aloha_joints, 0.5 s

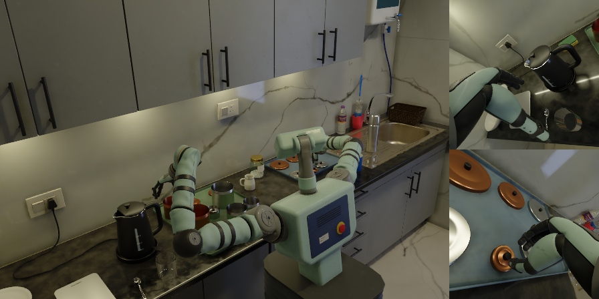R joints 88 89 -104 61 105 -39 44, 564 -660 58, 4 -3 -100, 81 -59 5, 26, tips 13 21 104, 18 59 105, 3 58 105. L joints 150 119 -91 121 144 -138 108, 346 428 350, 0 0 -100, -87 -50 0, 81, tips 13 10 103, 18 -89 104, 3 -90 105. Torso joints 201. Base. Camera -784 1012 1060, 74 -55 -39, -62 -79 -5
[2.620, 2.080, -1.597, 2.115, 2.508, -2.417, 1.883, 1.00, 0.013, 0.010, 0.103, 0.018, -0.089, 0.104, 0.003, -0.090, 0.105, 1.534, 1.559, -1.820, 1.058, 1.836, -0.679, 0.764, 0.32, 0.013, 0.021, 0.104, 0.018, 0.059, 0.105, 0.003, 0.058, 0.105, 0.201, 0.000, 0.000, 0.000]

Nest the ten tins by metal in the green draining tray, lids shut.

[2.620, 2.081, -1.596, 2.116, 2.509, -2.417, 1.883, 1.00, 0.013, 0.010, 0.103, 0.018, -0.089, 0.104, 0.003, -0.090, 0.105, 1.475, 1.522, -1.826, 1.041, 1.808, -0.609, 0.782, 0.13, 0.013, 0.028, 0.104, 0.018, 0.052, 0.105, 0.003, 0.049, 0.105, 0.201, 0.000, 0.000, 0.000]
